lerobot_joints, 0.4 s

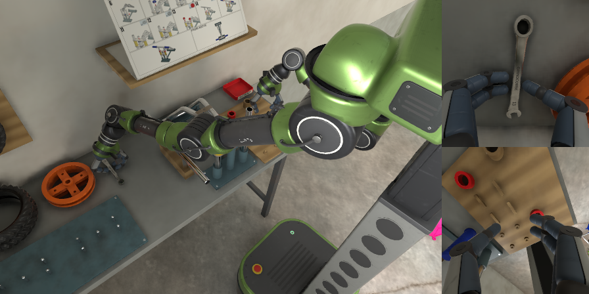R joints -6 -3 123 30 -92 137, 455 -126 104, 0 0 -100, -54 -84 0, 48, tips 0 -33 145, 12 32 146, -12 32 146. L joints 13 44 34 -45 -70 -92, 687 445 -6, 1 7 -100, 6 100 7, 20, tips 0 19 130, 12 -18 131, -12 -18 131. Torso joints 633. Base. Camera -62 656 960, 44 -46 -77, -69 -72 4
{"right_j1.pos": -6.0, "right_j2.pos": -2.7, "right_j3.pos": 122.6, "right_j4.pos": 30.0, "right_j5.pos": -91.9, "right_j6.pos": 137.1, "right_grip.pos": 38, "right_thumb_x.pos": 0.0, "right_thumb_y.pos": -33.4, "right_thumb_z.pos": 145.2, "right_index_x.pos": 11.5, "right_index_y.pos": 31.9, "right_index_z.pos": 146.5, "right_middle_x.pos": -11.5, "right_middle_y.pos": 32.2, "right_middle_z.pos": 146.2, "left_j1.pos": 12.9, "left_j2.pos": 44.0, "left_j3.pos": 33.6, "left_j4.pos": -45.4, "left_j5.pos": -69.6, "left_j6.pos": -92.4, "left_grip.pos": 16, "left_thumb_x.pos": 0.0, "left_thumb_y.pos": 19.2, "left_thumb_z.pos": 129.5, "left_index_x.pos": 11.5, "left_index_y.pos": -18.1, "left_index_z.pos": 130.7, "left_middle_x.pos": -11.5, "left_middle_y.pos": -17.8, "left_middle_z.pos": 131.0, "t1.pos": 633.0, "forward.pos": 0.0, "left.pos": 0.0, "turn_left.pos": 0.0}

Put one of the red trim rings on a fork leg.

{"right_j1.pos": -6.0, "right_j2.pos": -2.7, "right_j3.pos": 122.7, "right_j4.pos": 30.0, "right_j5.pos": -91.9, "right_j6.pos": 137.1, "right_grip.pos": 38, "right_thumb_x.pos": 0.0, "right_thumb_y.pos": -33.6, "right_thumb_z.pos": 145.3, "right_index_x.pos": 11.5, "right_index_y.pos": 32.0, "right_index_z.pos": 146.4, "right_middle_x.pos": -11.5, "right_middle_y.pos": 32.1, "right_middle_z.pos": 146.3, "left_j1.pos": 13.5, "left_j2.pos": 34.9, "left_j3.pos": 54.7, "left_j4.pos": -42.3, "left_j5.pos": -77.1, "left_j6.pos": -103.0, "left_grip.pos": 16, "left_thumb_x.pos": 0.0, "left_thumb_y.pos": 19.1, "left_thumb_z.pos": 129.6, "left_index_x.pos": 11.5, "left_index_y.pos": -17.8, "left_index_z.pos": 130.7, "left_middle_x.pos": -11.5, "left_middle_y.pos": -18.0, "left_middle_z.pos": 131.1, "t1.pos": 632.9, "forward.pos": 0.1, "left.pos": 0.1, "turn_left.pos": 0.0}
